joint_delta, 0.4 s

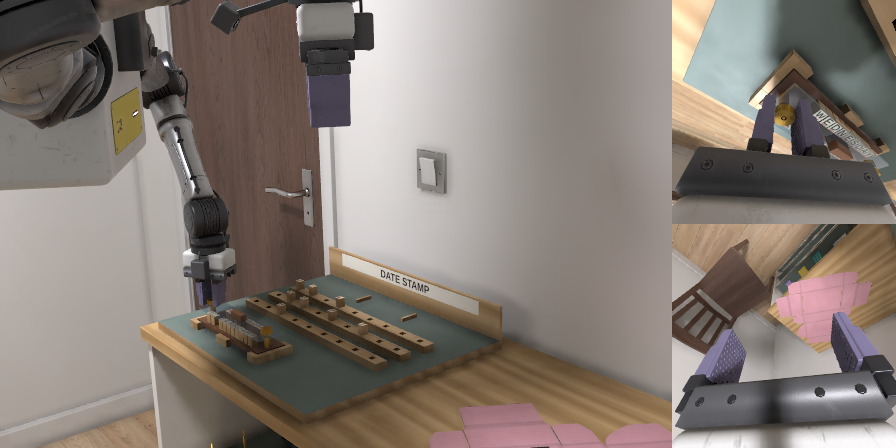R joints 139 75 -120 126 -70 98 -131, 365 -367 1400, 0 0 -100, 0 100 0, 94. L joints -9 81 -63 119 28 -42 -51, 140 429 917, 0 0 -100, 91 -42 0, 21. Torso joints 661. Base. Camera 332 -1241 1513, 4 96 -26, 100 -5 -4

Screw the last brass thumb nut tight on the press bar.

L554503439502490503041479 B500500500
